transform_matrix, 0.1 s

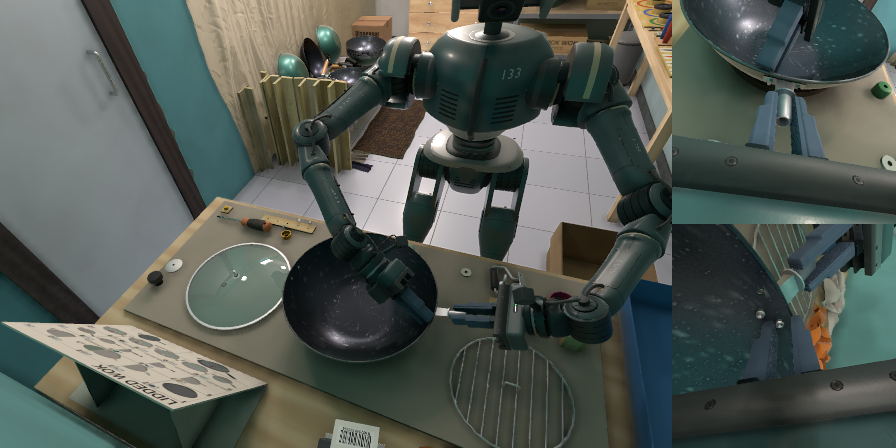R 602 2 98, 25 84 -48, 16 45 88, 15. L 580 68 105, 1 -91 -42, -100 -1 -1, 14. Base. Camera 1004 55 748, -63 -35 -69, -40 91 -10
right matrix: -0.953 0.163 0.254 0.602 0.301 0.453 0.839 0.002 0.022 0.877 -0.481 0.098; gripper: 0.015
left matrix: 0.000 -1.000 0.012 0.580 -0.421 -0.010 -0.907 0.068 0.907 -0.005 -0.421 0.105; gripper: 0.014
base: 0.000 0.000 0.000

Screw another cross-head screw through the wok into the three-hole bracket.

right matrix: -0.932 -0.262 0.252 0.603 0.103 0.476 0.874 0.002 -0.349 0.840 -0.417 0.098
left matrix: -0.002 -1.000 0.002 0.579 -0.421 -0.001 -0.907 0.065 0.907 -0.002 -0.421 0.105; gripper: 0.000
